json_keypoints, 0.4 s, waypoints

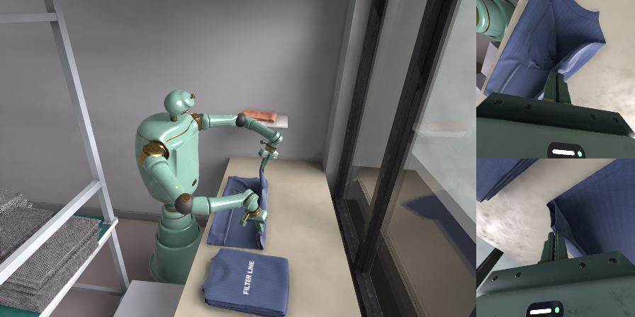R 602 -210 903, 27 17 -95, -95 18 -24, 2. L 503 275 986, -30 -12 -95, 75 59 -31, 2. Base. Camera 807 -1279 1877, -26 85 -47, 96 29 1
{"right": {"points": [570.3, -229.8, 1017.0, 612.7, -211.5, 905.7, 592.0, -207.6, 900.6]}, "left": {"points": [538.4, 288.9, 1099.2, 510.9, 281.2, 982.1, 494.3, 268.2, 989.0]}, "base": [0.0, 0.0, 0.000]}

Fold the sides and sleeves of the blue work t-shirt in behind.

{"right": {"points": [598.5, -223.4, 1016.6, 642.0, -205.4, 905.6, 620.0, -201.3, 900.1]}, "left": {"points": [538.7, 289.1, 1099.0, 511.0, 281.2, 982.0, 494.5, 268.3, 988.8]}, "base": [-26.9, -5.2, 0.000]}
